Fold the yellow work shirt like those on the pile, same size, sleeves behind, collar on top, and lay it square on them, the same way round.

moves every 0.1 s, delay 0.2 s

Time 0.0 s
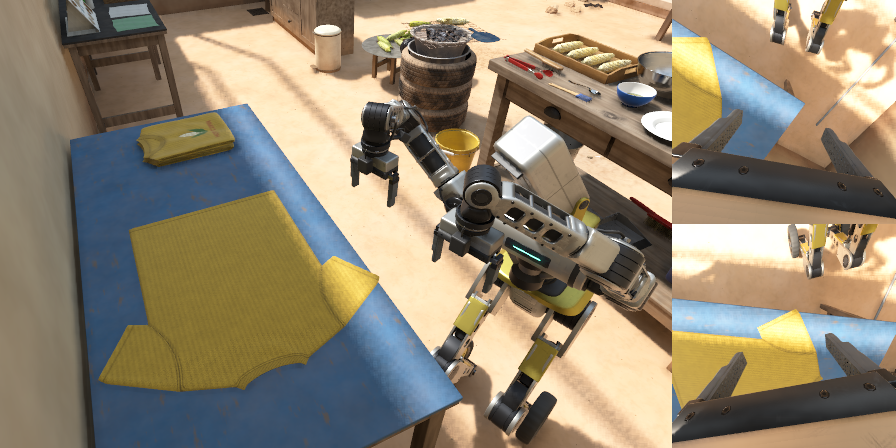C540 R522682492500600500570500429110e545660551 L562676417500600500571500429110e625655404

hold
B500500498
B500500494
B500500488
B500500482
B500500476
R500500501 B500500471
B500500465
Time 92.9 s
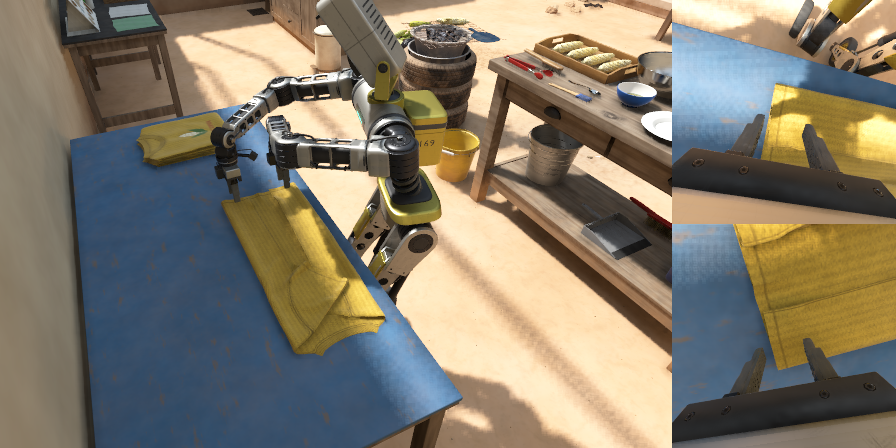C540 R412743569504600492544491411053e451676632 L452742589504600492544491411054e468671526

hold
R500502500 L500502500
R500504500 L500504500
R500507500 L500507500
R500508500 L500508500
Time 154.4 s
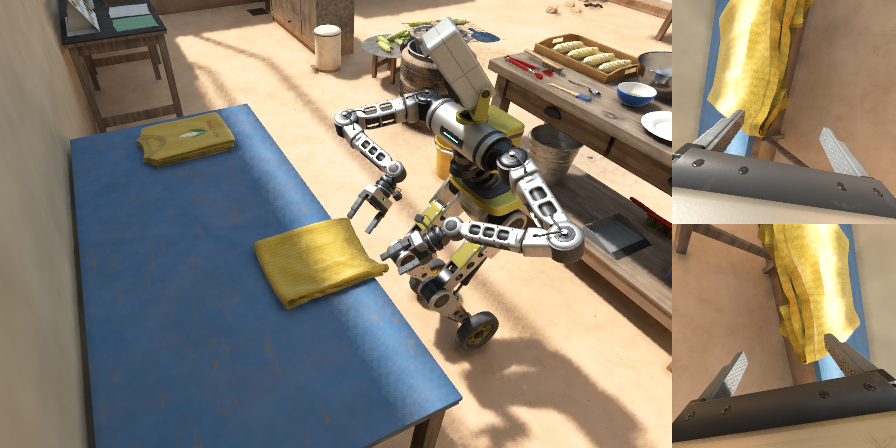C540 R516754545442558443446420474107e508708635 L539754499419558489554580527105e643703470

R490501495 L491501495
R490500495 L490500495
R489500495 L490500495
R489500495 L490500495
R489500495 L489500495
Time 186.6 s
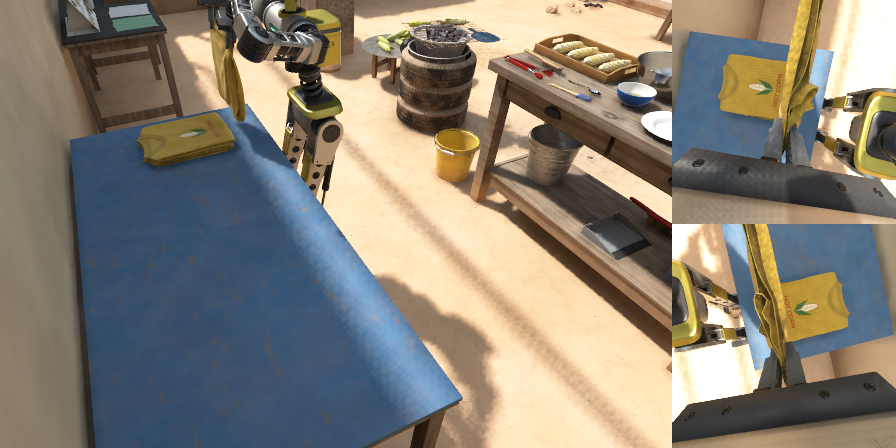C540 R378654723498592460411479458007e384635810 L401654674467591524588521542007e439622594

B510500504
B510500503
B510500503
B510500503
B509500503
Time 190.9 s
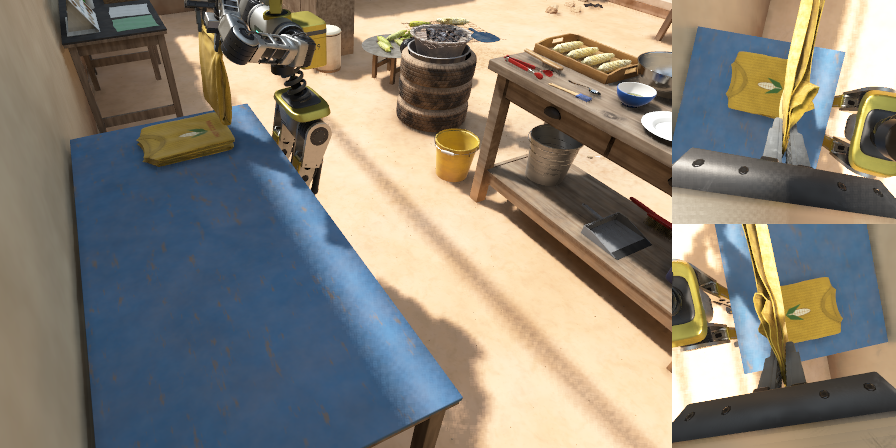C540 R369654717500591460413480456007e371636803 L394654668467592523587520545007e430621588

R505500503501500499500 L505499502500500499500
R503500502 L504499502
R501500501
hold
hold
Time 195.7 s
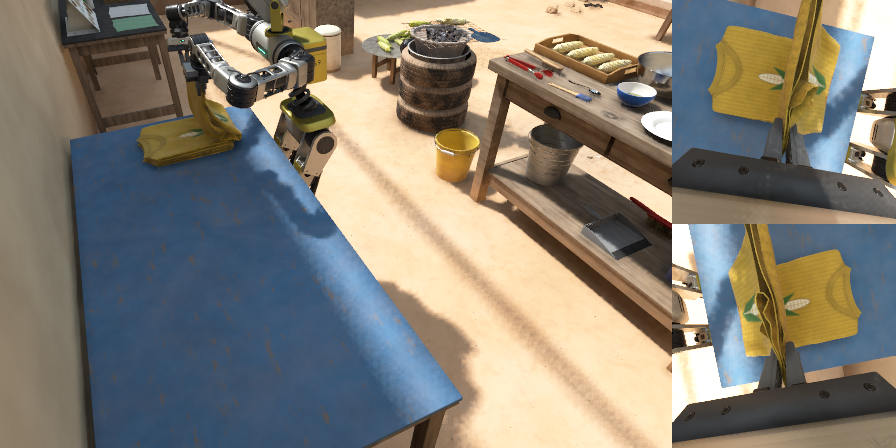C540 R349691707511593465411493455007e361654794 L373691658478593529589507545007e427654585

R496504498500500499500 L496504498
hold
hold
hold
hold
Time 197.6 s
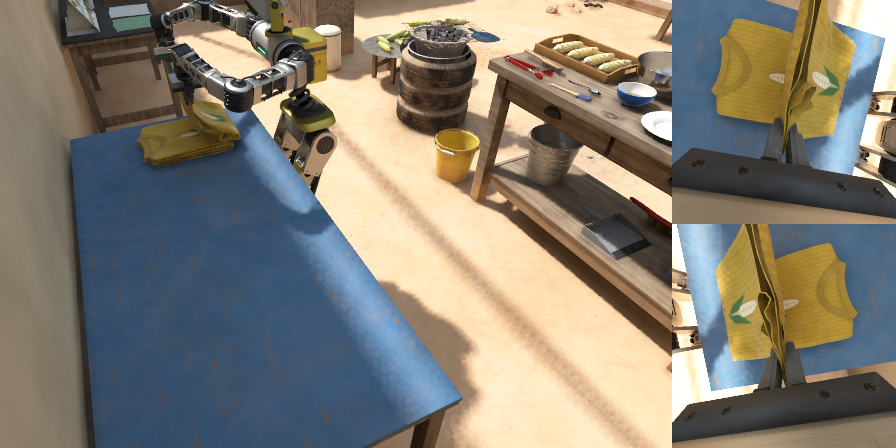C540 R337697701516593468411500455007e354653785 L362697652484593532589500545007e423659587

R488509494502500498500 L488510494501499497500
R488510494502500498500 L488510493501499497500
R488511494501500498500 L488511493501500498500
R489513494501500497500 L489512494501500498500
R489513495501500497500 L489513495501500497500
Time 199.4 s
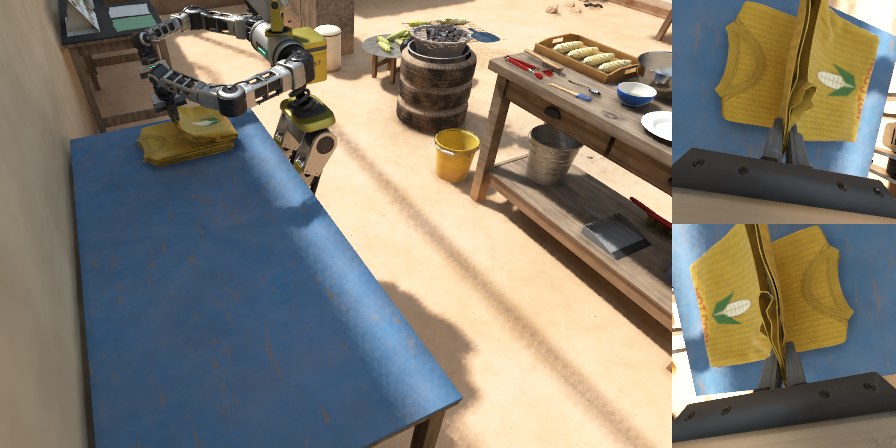C540 R324710694524593472411510455007e347658772 L348710646493593537589490544007e417666593

R493506496501500498500 L493506496501500498500
R491508495 L491508496501499498500
R489511495502499498500 L489510495501499498500
R488512495502500497500 L488511494501500497500
R488512494501500497500 L488512494501500497500
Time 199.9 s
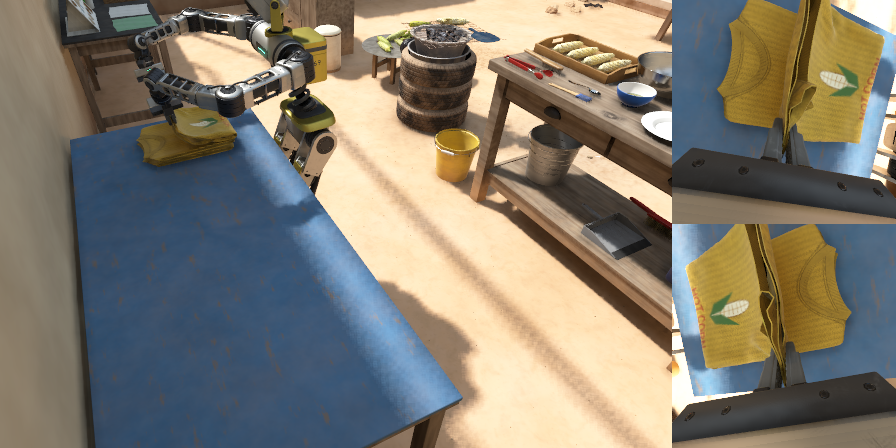C540 R320713692527593473411513455007e346659768 L345713644494593537588487545007e415667595

R488512494501500498500 L488513494501500498500
R489512494501500498500 L489513494501500498500
R490513494501500498500 L490512494502500497500
R490513495501500498500 L490513494
R490513495501500498500 L490513495500500499500
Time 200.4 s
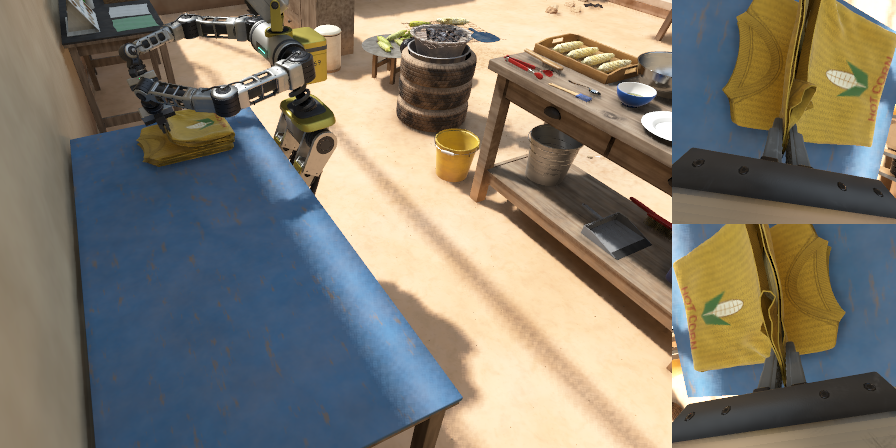C540 R315719690531592475412518456007e344662759 L339719641499592539588482544007e410670601

R490514496501500499500 L490513495500500499500
R490514496501500499500 L491514495501500498500
R491514496501500499500 L492514495
R492514496501500499500 L491514496500499499500
R493512496501500499500 L492513496500499499500
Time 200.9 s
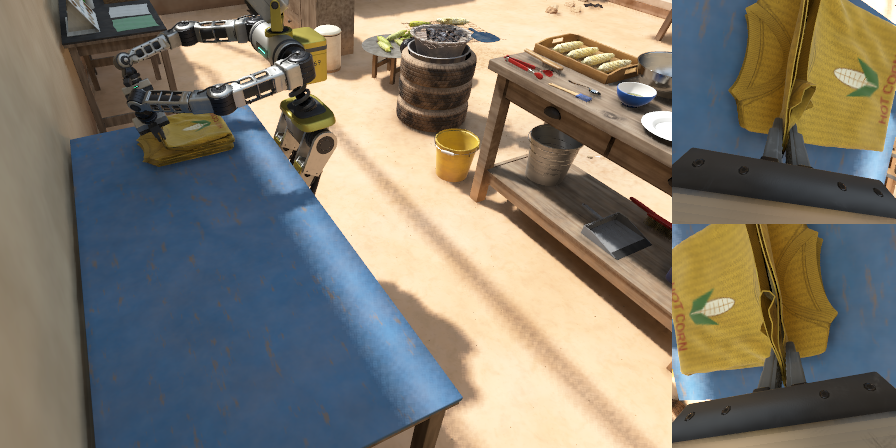C540 R309727687534591477413522456007e343666749 L334727638502591542587478543007e405672609

R494511497501500499500 L494511497500500498500
R495509498 L496509497
R497506499 L497506499
R499503499
L500501499
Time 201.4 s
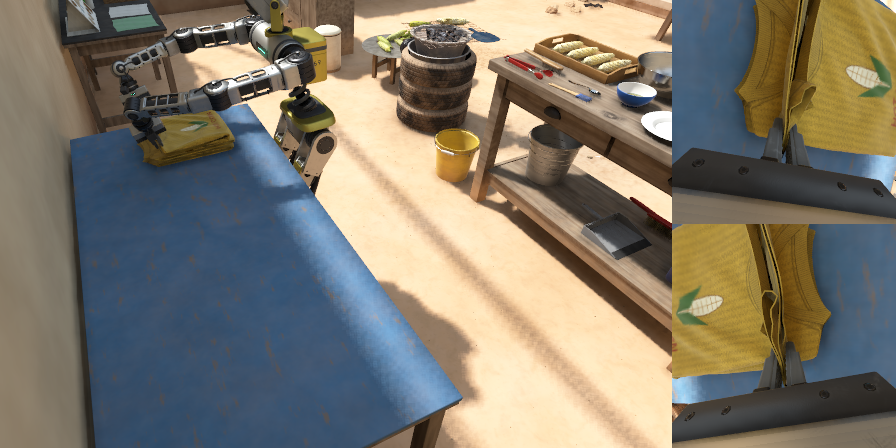C540 R306733685536591478413524456007e343670740 L331733637504591542587476544007e400674620

hold
hold
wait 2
R500500500500500499500
hold
hold
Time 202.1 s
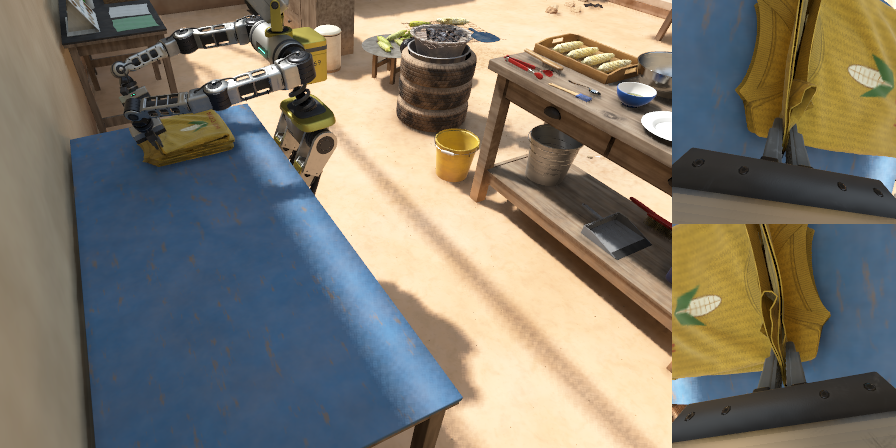C540 R306733685536591478413524456007e343671739 L330733636504591542587476544007e399674621

R500500500
hold
L499500500501500500505
hold
R499500500500500501511 L500500500500500500507
L500500500499500501500
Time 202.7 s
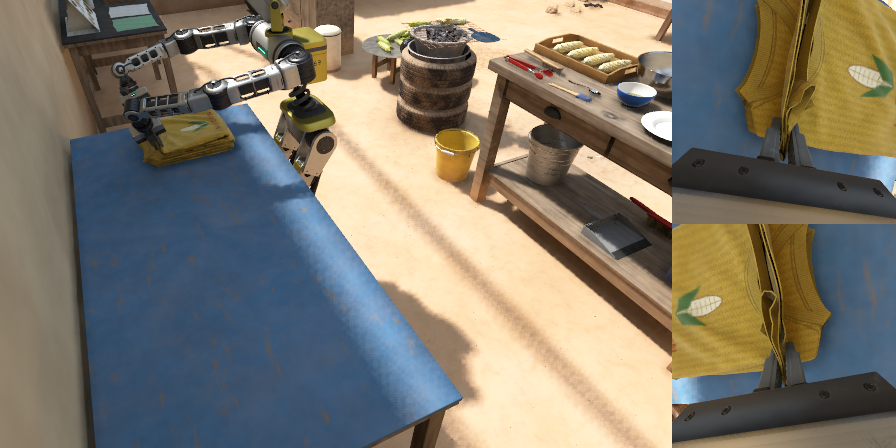C540 R306733685536590478413524456007e343671738 L330733636504591542587476544011e399674622

R500499500500500501518 L500500500499500501513
R500499500499500501500 L500500500499500501500
R499499500499500502509 L500499500499500502508
R497499499499500503500 L498499499499500503500
R495499497498500504508 L494499497498500504509
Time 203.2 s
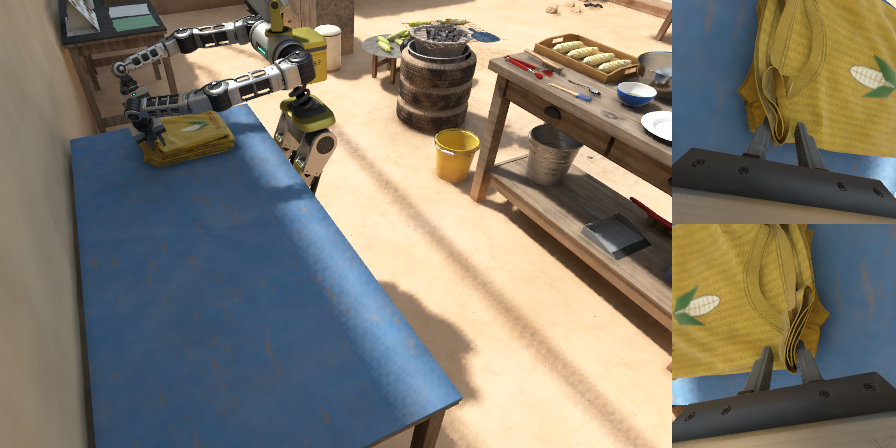C540 R305733685535591477413522456040e343670740 L330733636502591541587478544039e400674619

R492499495497500505500 L491498496497500505500
R488498494497500506508 L488497495497500506508
R488497494497500506500 L488497493497500506500
R489497494497500506503 L488498494497500506503
R490498495497500506500 L490498495497500506500
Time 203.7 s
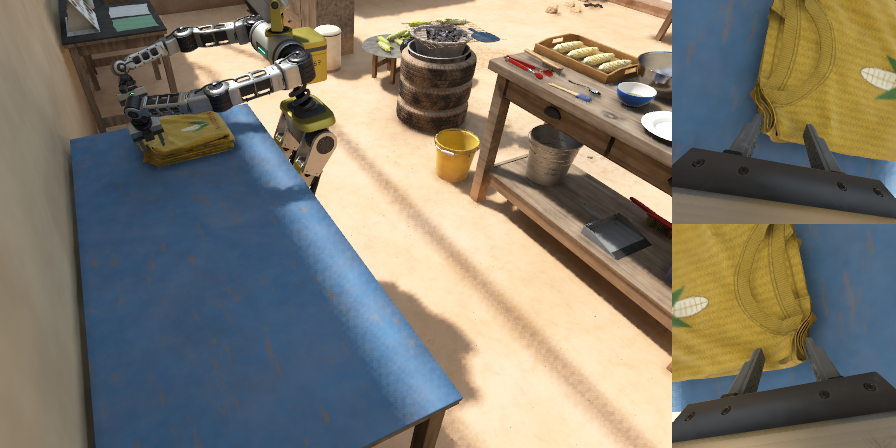C540 R301732683526593473411512455056e343670741 L326732634494593537589487545056e401674617

R491497495496500506504 L490497496497500507504
R492497494496500507500 L491497496497500507500
R492497495497500507500 L491497497497500507500
R494498495497500506500 L493497498497500506500
R496498496498500504500 L495498499498500504500
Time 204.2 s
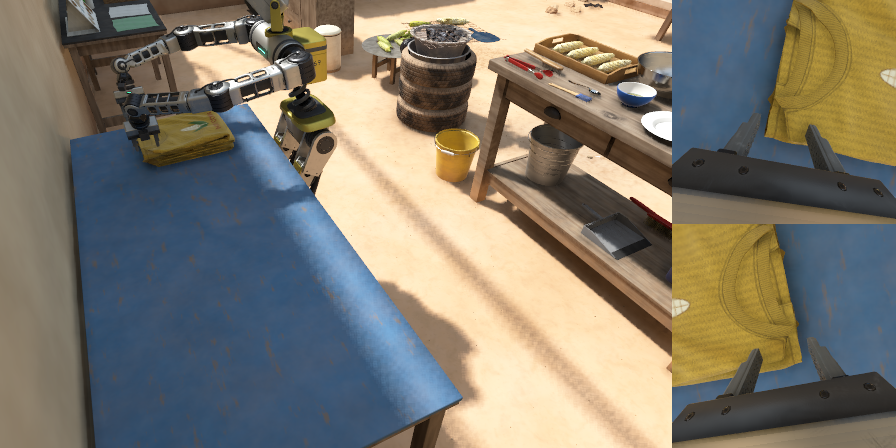C540 R296731680515593468411499455063e343669743 L321731632483593532589501545063e401673615

R498499499499500502500 L497499499499500502500
hold
R499500500
hold
hold
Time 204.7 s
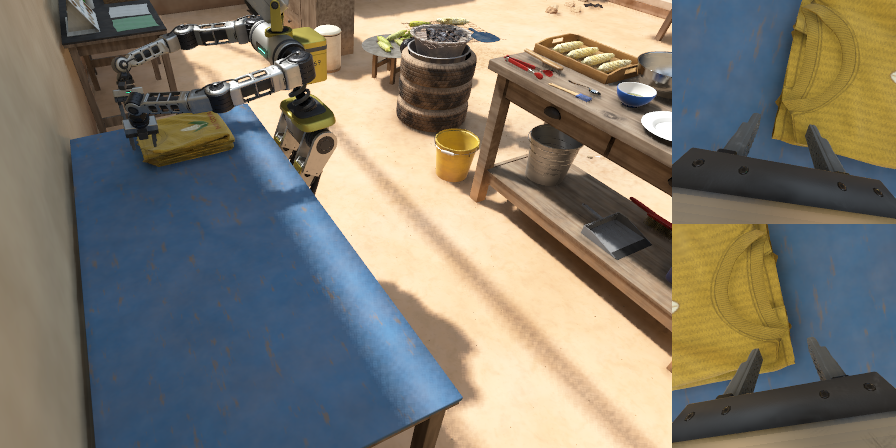C540 R295730679511593465411493455063e343668745 L319730631478593529589507545063e402673613

R500496501500500500503 L500496500500500500503
R500492501500500500507 L501492500499500500507
R500486502 L502486499
R501483504500500501512e498487507 L503483499500500500504
R503478506 L505478499500500500500
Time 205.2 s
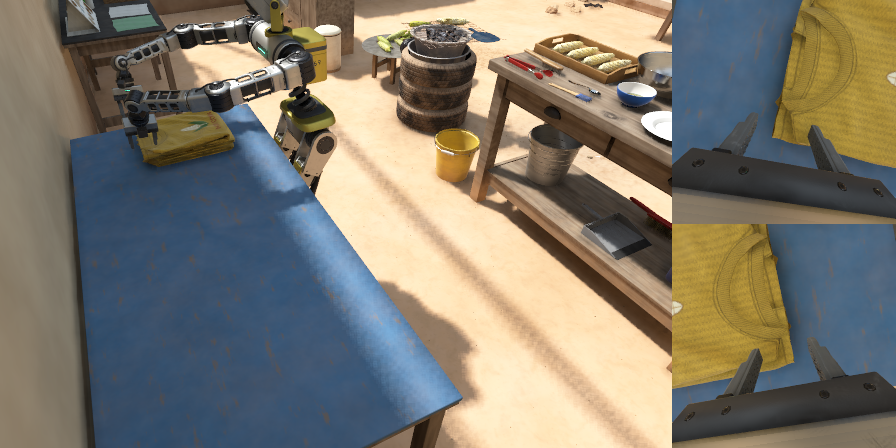C540 R295728679511593465411493455063e343668745 L319728631478593529589507545070e403672613

R504475507501501500505 L508474499500500500506
R505473509 L511473499
R506473510500500500505 L512474498500500499505
R507475511500500500500 L513476498499500499500
R508478512501500500504 L514477499499500500504
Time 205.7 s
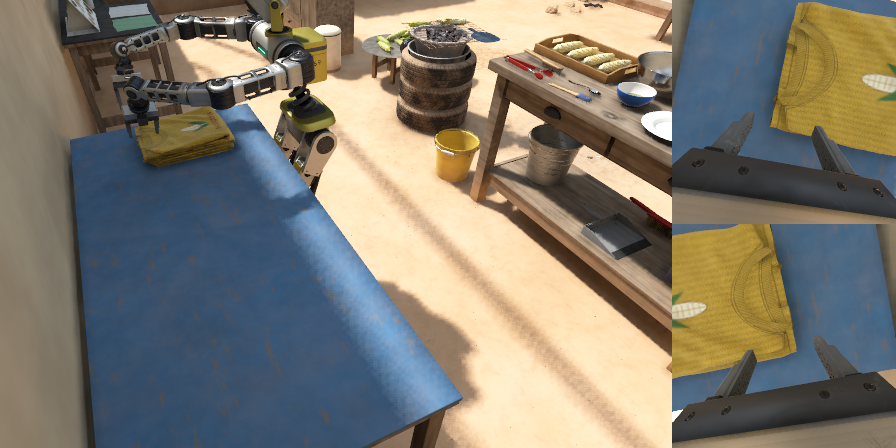C540 R296715683510594466411493455085e343660751 L323715631478593528589507545085e406666606

R509479513 L517479498499500499500
R511480514502500500503 L519480497499500499503
R513481516 L522481498499500499500
R515482518502500500504 L526482498499500498504
R517482520 L529482497e519487482
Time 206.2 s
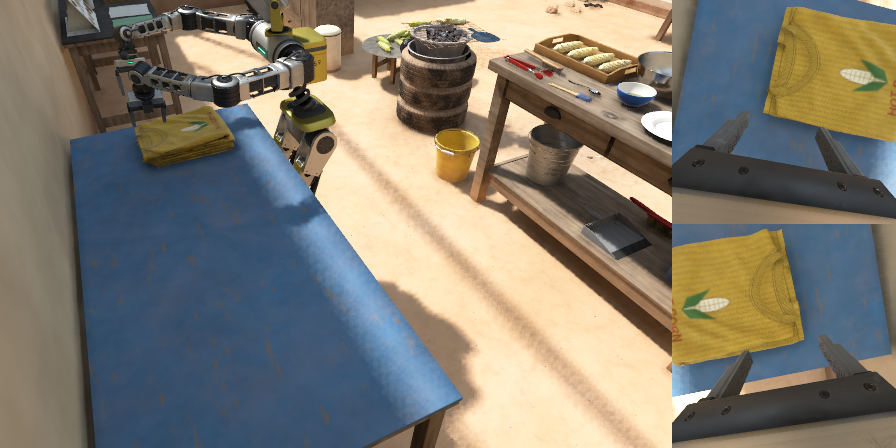C540 R301704689509594467411493455092e344654760 L331704630479594526589507545092e412660598

R519483521502499500504 L531482497499500499503
R522483522 L534484497499500499500
R524484524502500500503 L537485497499500498504
R525486526 L540485497499500498500
R526487527502500501503 L542486497499500498503
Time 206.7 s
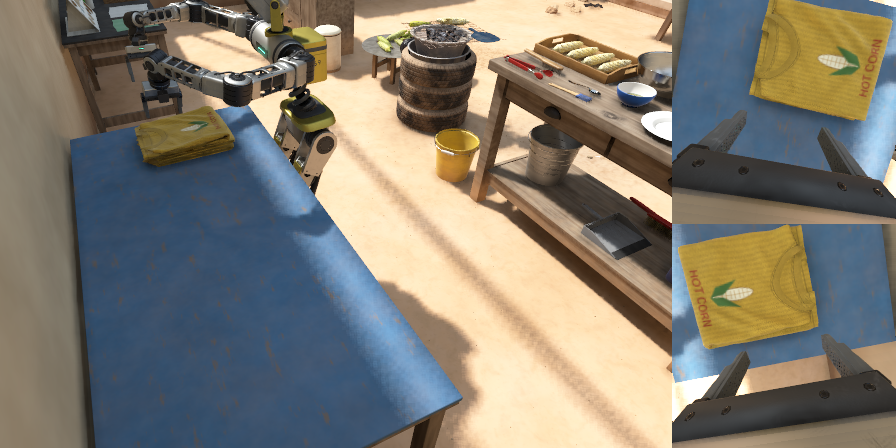C540 R311695699509595470411494455100e349651773 L346695628481595524589507545099e423655588

R528488527 L544488496499500498500
R527489526502500500503 L543490496499500499500
R524492524 L538492497499500499500
R521494520 L532494498499500499504
R516496516501500499500 L524496498
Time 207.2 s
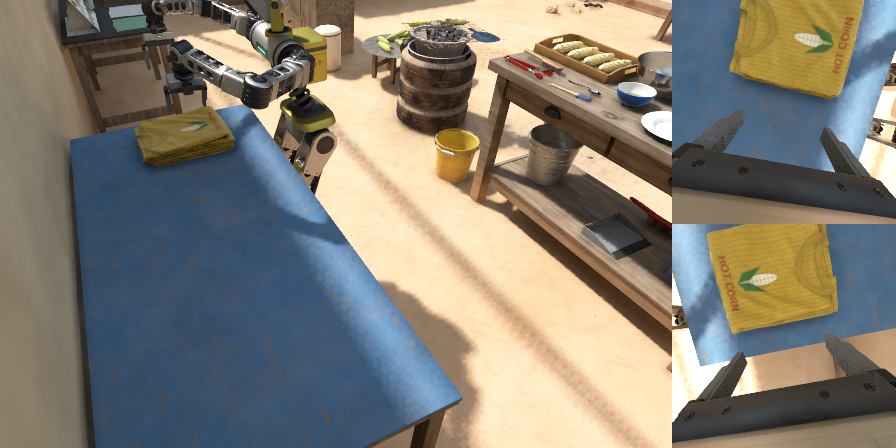C540 R325688714507596473411494455109e357651789 L369688626482596522589506545106e439652579

R511497511 L518497498500501499500
R506499505 L510499499
R502500502 L503500500500500499500
Re501496500
hold
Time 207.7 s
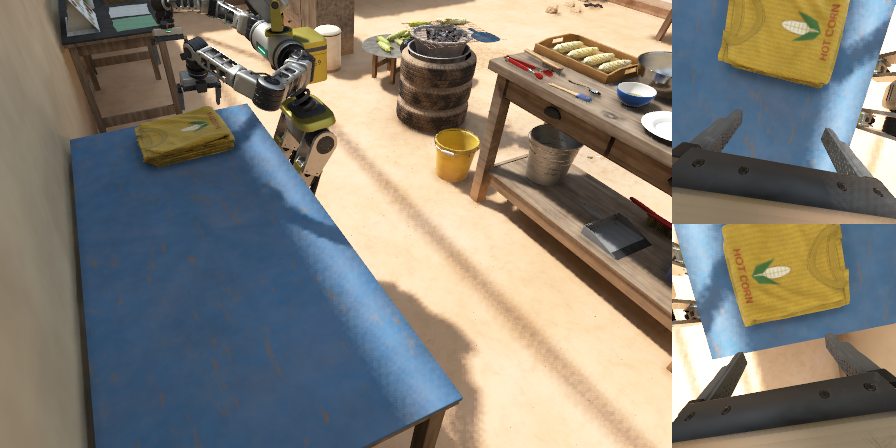C540 R333686721507596474411495455109e363652796 L381686625483596521589506545110e449652575

hold
hold
hold
hold
hold
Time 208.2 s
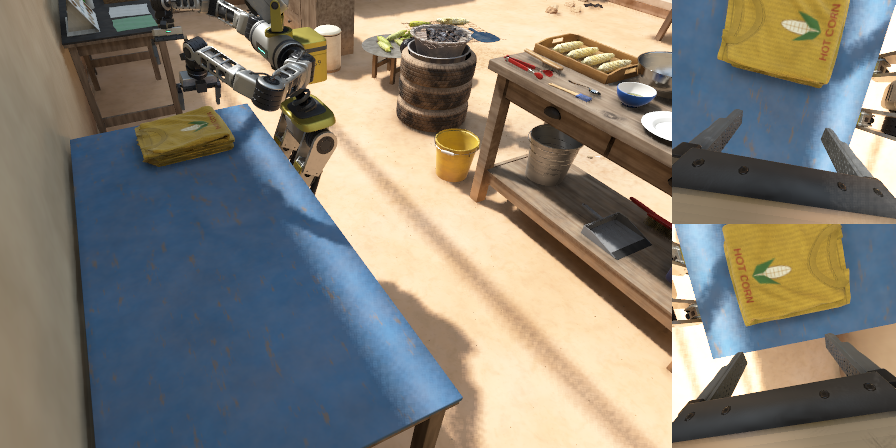C540 R333686721508596474411495455109e363651796 L381686625484596521589505545110e448652576

hold
hold
hold
hold
hold
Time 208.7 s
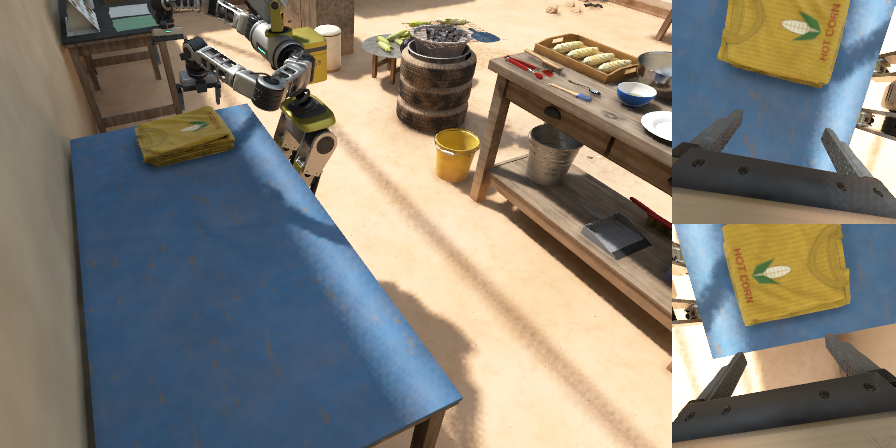C540 R333686721508596474411495455109e363651796 L381686625484596521589505545110e448652576

done
